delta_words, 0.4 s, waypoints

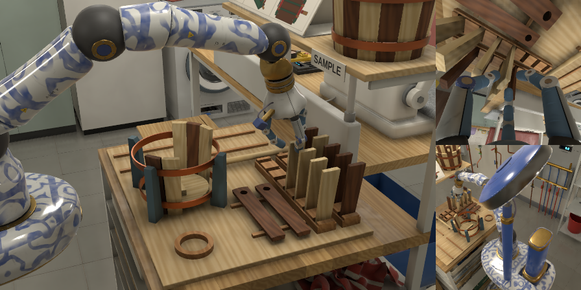R 155 516 1057, 23 95 20, -36 -11 93, 34, tips 0 -25 147, 21 12 147, -21 13 147. Base. Camera 1565, -1 44 90, 100 2 0

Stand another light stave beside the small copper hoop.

R right 5 down 2 away 2 tipaway 0 open 1t500499500i500500500m500500500 B500500500
